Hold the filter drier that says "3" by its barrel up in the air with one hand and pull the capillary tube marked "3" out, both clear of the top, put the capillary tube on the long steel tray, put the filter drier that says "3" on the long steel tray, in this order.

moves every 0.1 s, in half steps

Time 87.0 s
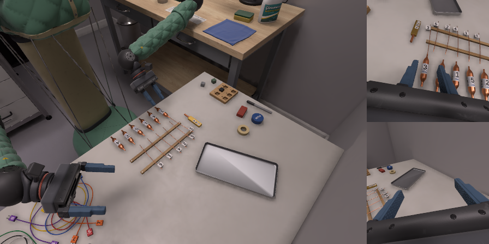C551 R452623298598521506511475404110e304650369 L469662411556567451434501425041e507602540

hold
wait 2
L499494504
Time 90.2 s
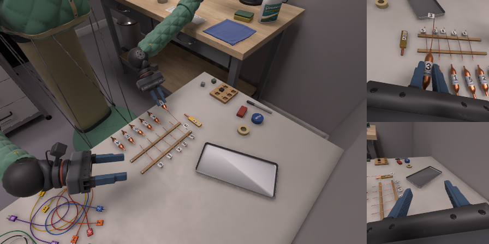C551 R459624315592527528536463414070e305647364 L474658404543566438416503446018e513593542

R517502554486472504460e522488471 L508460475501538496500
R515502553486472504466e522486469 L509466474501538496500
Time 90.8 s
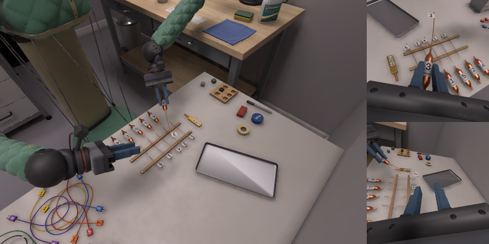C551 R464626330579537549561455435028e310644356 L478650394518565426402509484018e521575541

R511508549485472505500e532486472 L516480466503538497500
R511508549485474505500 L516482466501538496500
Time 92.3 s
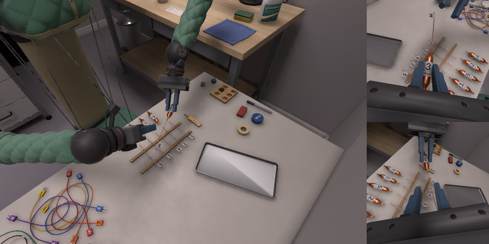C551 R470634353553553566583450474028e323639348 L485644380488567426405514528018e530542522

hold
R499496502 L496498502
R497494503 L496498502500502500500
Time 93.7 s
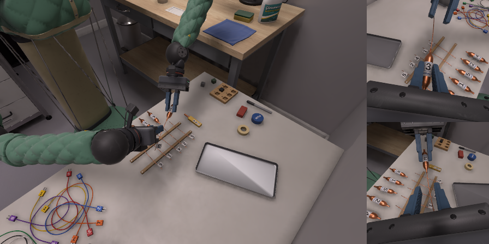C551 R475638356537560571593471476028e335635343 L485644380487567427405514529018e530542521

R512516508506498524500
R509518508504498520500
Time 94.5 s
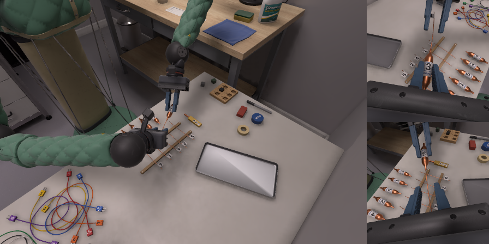C551 R478643357527562574596486477028e341634342 L485644380487567427405514529018e530542522

hold
hold
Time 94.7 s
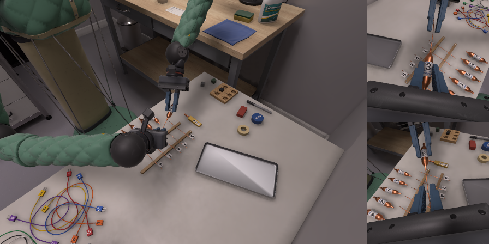C551 R478643357527562574596486477001e342634343 L485644380487567427405514529018e530542522

hold
R498496499
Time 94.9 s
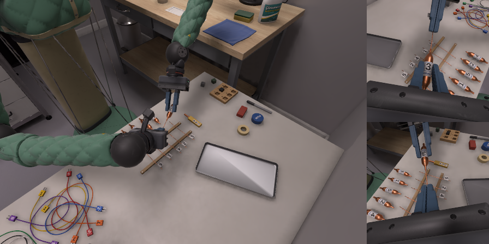C551 R478644357527562574596486477000e342634343 L485644380487567427405514529018e530542522

R495496490
R492496482
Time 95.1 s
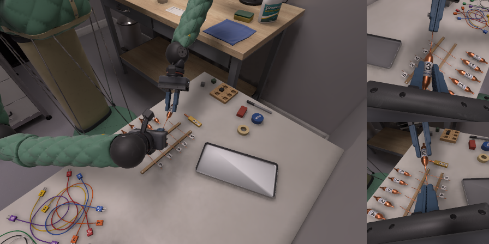C551 R478643356527562574596486477000e342634343 L485644380487567426405514529018e530542521

R490498475
R489496470
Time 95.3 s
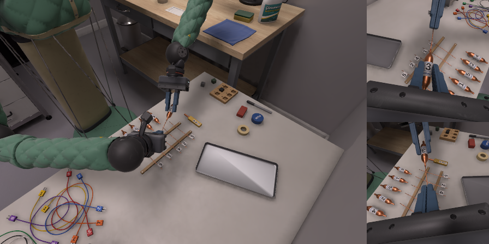C551 R477643354527562574596486477000e341633342 L485644380487567427405514529018e530542522

R488496458500504500500
R495498448500508500500
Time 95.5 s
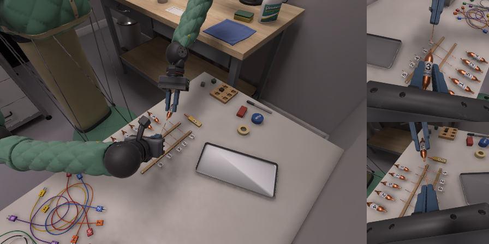C551 R476643349528562573596486475000e340632340 L485644380487567427405514529018e530542522

R526502443502516501500e528492495
R564506450503526503500e557496507
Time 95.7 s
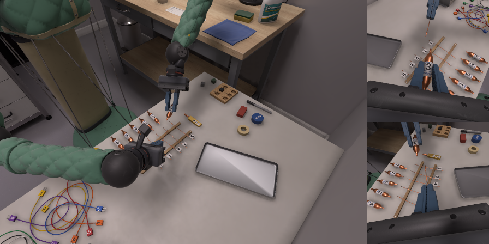C551 R480644343532562572594487469000e341631339 L485644380487567427405514529018e530542522

R597510470503534503500e577498519
R611512488503538503500e583500527
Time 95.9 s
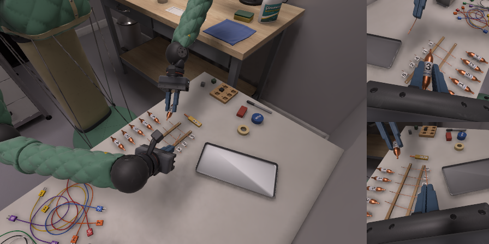C551 R490646340540561568590488458000e347631341 L485644380487567427405514529018e530542522

R619510497503540503500e586500532
R618512499503542503500e586500535
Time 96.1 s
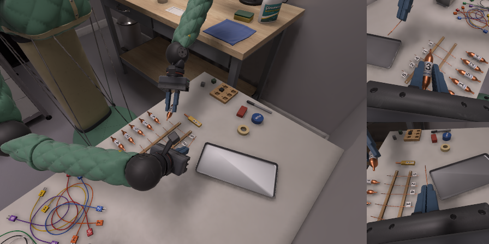C551 R503647339549561563583491445000e355632344 L485644380487567427405514529018e530542521

R615510496503542503500e583496535
R609512496503542503500e581494535
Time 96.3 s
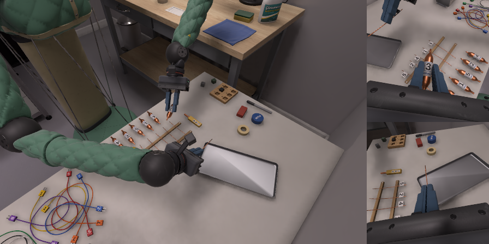C551 R512648339554560558577492436000e362632347 L485644380487567427405514529018e530542522

R607510495503542503500e582492537
R607510495503542503500e585488539
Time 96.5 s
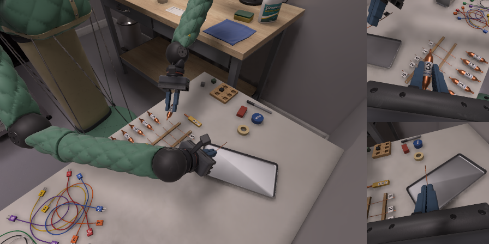C551 R526650338563560549564495424000e369631351 L485644380487567427405514529018e530542522

R610514495503542503500e589482540
R610518495503542503500e594476541
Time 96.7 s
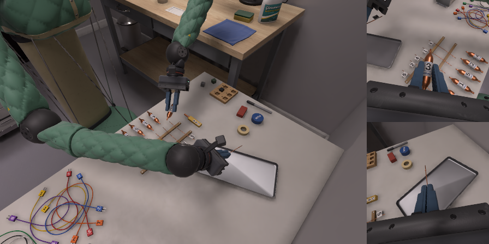C551 R537652337569561540553497415000e377630355 L485644380487567427405514529018e530542522

R602532495503540503500e591474544
R593544493502536501500e588472545
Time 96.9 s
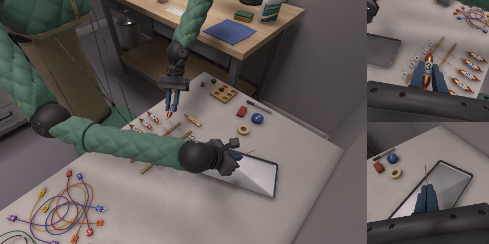C551 R548656337573561532541499409000e385628359 L485644380487567427405514529018e530542522

R578552496500530503500
R559548496500524503500
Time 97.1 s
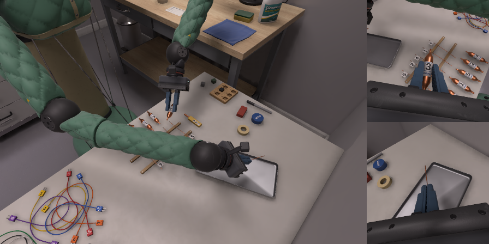C551 R556662336575562525532499405000e393626363 L485644380487567427405514529018e530542522

R541538498500516500500
R530528499498510499500
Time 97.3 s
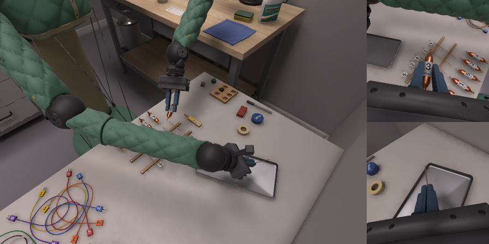C551 R560666336576562522528500404000e397624365 L485644380487567427405514529018e530542521

R516516500
R503504500500502500500
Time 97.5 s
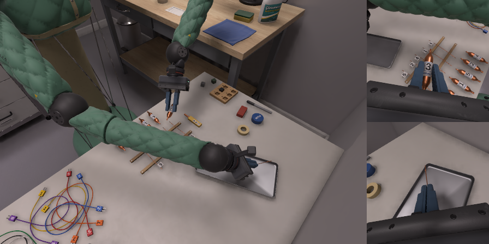C551 R562668336576562520526499404000e399623366 L485644380487567427405514529018e530542522

hold
hold
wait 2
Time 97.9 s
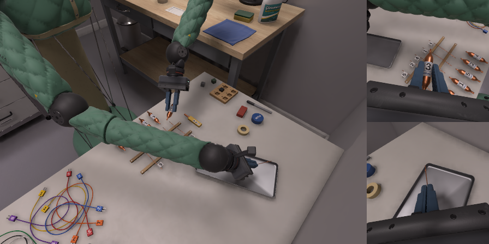C551 R562668336576562520526500404000e400623366 L485644380487567427405514529018e530542522

R497494500
hold
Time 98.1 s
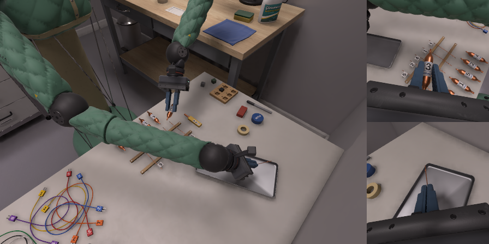C551 R562668336576562520526500404000e400623366 L485644380487567427405514529018e530542522

hold
hold
R497514495
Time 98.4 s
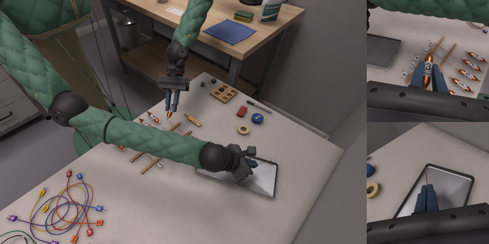C551 R562668336576562520526500404000e400623366 L485644380487567427405514529018e530542522

R499530492
R498534493500502500500
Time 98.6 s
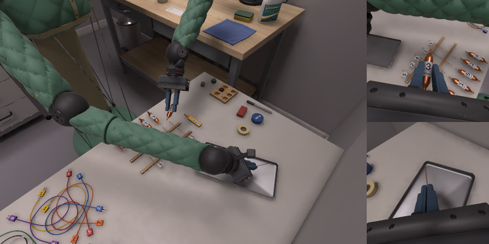C551 R562671335576562521526500404000e401622366 L485644380487567427405514529018e530542521

R498526496
R496516499
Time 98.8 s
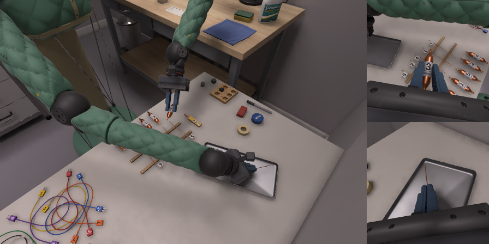C551 R562675334576562520526500403000e401622367 L485644380487567427405514529018e530542521

R496504499501500498528
R496498499
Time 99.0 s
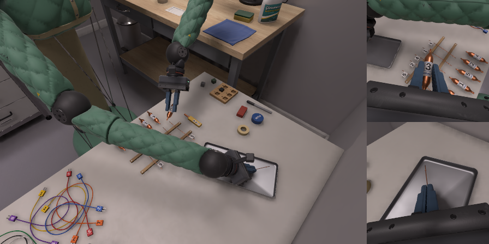C551 R562676334576561520526500403000e402621367 L485644380487567427405514529018e530542522

R496498499500500500500
hold
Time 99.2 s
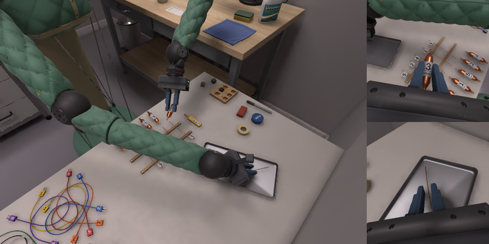C551 R562676334576561520526500403026e402621367 L485644380487567427405514529018e530542522

hold
hold
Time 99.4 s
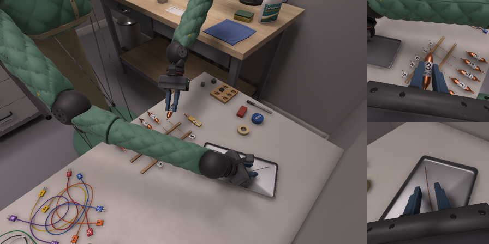C551 R562676334576562520526500403029e402621367 L485644380487567427405514529018e530542522

R496492499 L500498497500498500500
R493478499 L515502486500494500500
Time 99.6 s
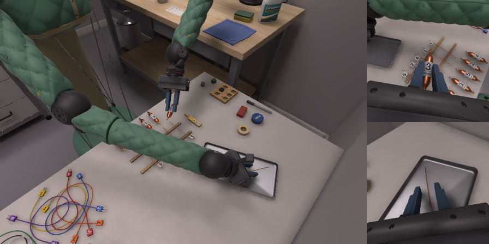C551 R562676334576562520526500403029e402621367 L485644380487567426405514529018e530542522

R486460498e503496497 L533506471500488503500
R474440493e487504491 L553512451499480504500
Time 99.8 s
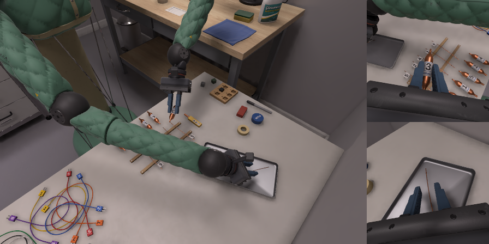C551 R561672334576562520526500403029e400622366 L488645377490567426404513525018e530543520

R462428489e475510483 L568514437500472506500
R445426481 L577520432500466506500
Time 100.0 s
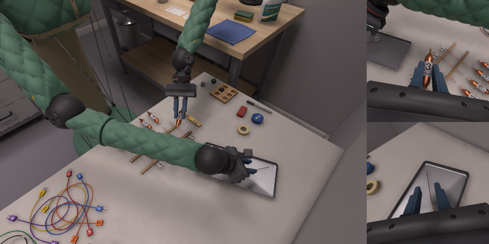C551 R557666333576562520526500403029e395625365 L495647371495566425402511517018e530547517

R427428477500500500532 L586524429499462507500
R414440474 L584530430499462507500e482570450
